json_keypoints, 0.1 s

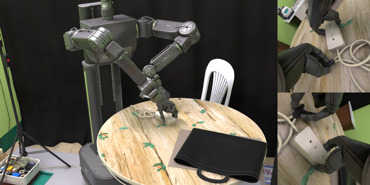R 545 62 750, 37 -8 -92, 3 100 -7, 41, tips 13 13 104, 20 66 105, 5 66 106, -9 36 47, -19 35 42. L 422 99 745, -9 -4 -100, -91 -41 10, 13, tips 12 -26 105, 20 -50 106, 5 -52 106, -9 -36 47, -18 -35 43. Camera 1682 -708 1530, -80 43 -42, 49 87 -4
{"right": {"points": [500.0, 71.4, 860.6, 543.7, 31.5, 751.9, 545.7, 92.1, 747.4], "thumb": [12.9, 12.6, 104.5], "index": [20.2, 65.7, 105.4], "middle": [4.7, 66.4, 105.5], "ring": [-9.0, 35.9, 46.7], "little": [-18.6, 35.0, 42.4]}, "left": {"points": [433.0, 104.0, 864.1, 407.6, 91.9, 746.3, 437.3, 105.4, 743.1], "thumb": [12.4, -25.6, 104.8], "index": [20.5, -50.5, 105.6], "middle": [4.6, -51.5, 105.7], "ring": [-8.9, -35.6, 47.3], "little": [-18.3, -34.8, 42.9]}}

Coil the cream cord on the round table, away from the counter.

{"right": {"points": [500.0, 71.6, 860.5, 543.9, 38.8, 751.3, 545.4, 84.9, 747.8], "thumb": [17.2, 53.6, 88.4], "index": [17.9, 44.1, 99.3], "middle": [5.1, 44.2, 98.1], "ring": [-9.2, 36.1, 46.4], "little": [-18.3, 34.9, 42.4]}, "left": {"points": [432.8, 103.9, 868.5, 401.7, 89.3, 751.3, 442.5, 107.7, 746.8], "thumb": [12.4, -18.6, 104.8], "index": [20.5, -59.5, 105.6], "middle": [4.6, -59.5, 105.7], "ring": [-8.9, -35.6, 48.3], "little": [-18.2, -34.7, 44.9]}}
